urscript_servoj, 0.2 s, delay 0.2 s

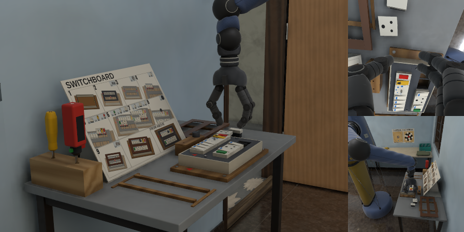R joints 84 55 -113 101 -64 -7 -46, 676 -412 91, -4 1 -100, -100 -1 4, 53, tips 0 -38 177, 15 37 178, -15 37 178. Torso joints 815. Camera 137 995 467, 46 -86 -23, -88 -47 -2
servoj([1.4636, 0.9641, -1.9705, 1.7572, -1.1227, -0.1188, -0.8077])
rq_move(167)
set_thumb([0.000, -0.038, 0.177])
set_index([0.015, 0.037, 0.178])
set_middle([-0.015, 0.037, 0.178])
set_torso([0.815])

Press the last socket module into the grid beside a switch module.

servoj([1.4685, 0.9726, -1.9901, 1.6207, -1.0765, -0.0830, -0.9765])
rq_move(166)
set_index([0.015, 0.036, 0.178])
